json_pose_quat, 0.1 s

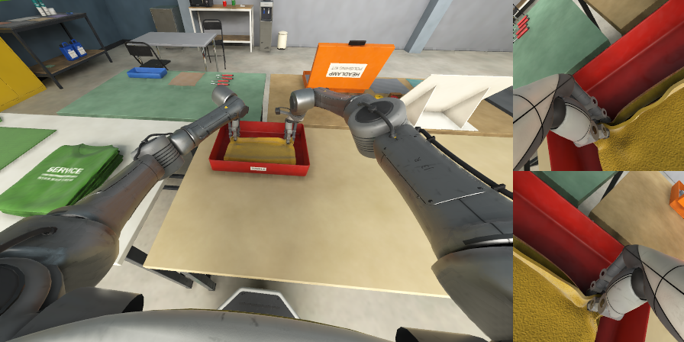R 823 -80 37, -27 0 -96, 96 3 -27, 2, tips 16 36 135, 26 52 135, 9 55 137, -11 51 132. L 819 181 36, -26 -1 -96, -96 -2 26, 1, tips 16 -39 135, 27 -55 136, 9 -56 137, -11 -51 132. Base. Head 6 49. Camera 136 8 576, 65 6 -76, 10 -100 0
{"right": {"position": [0.823, -0.080, 0.037], "rotation": [0.096, -0.689, -0.712, 0.095], "gripper": 0.002, "thumb": [0.016, 0.036, 0.135], "index": [0.026, 0.052, 0.135], "middle": [0.009, 0.055, 0.137], "ring": [-0.011, 0.051, 0.132]}, "left": {"position": [0.819, 0.181, 0.036], "rotation": [0.095, 0.710, -0.692, -0.094], "gripper": 0.001, "thumb": [0.016, -0.039, 0.135], "index": [0.027, -0.055, 0.136], "middle": [0.009, -0.056, 0.137], "ring": [-0.011, -0.051, 0.132]}, "base": [0.000, 0.000, 0.000], "head": [0.098, 0.850]}

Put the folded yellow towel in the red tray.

{"right": {"position": [0.824, -0.080, 0.033], "rotation": [0.094, -0.689, -0.712, 0.095], "gripper": 0.000, "thumb": [0.021, 0.073, 0.119], "index": [0.019, 0.034, 0.127], "middle": [0.006, 0.042, 0.130]}, "left": {"position": [0.820, 0.182, 0.033], "rotation": [0.093, 0.710, -0.692, -0.095], "thumb": [0.021, -0.076, 0.118], "index": [0.020, -0.035, 0.127], "middle": [0.006, -0.041, 0.130], "ring": [-0.011, -0.052, 0.131]}}
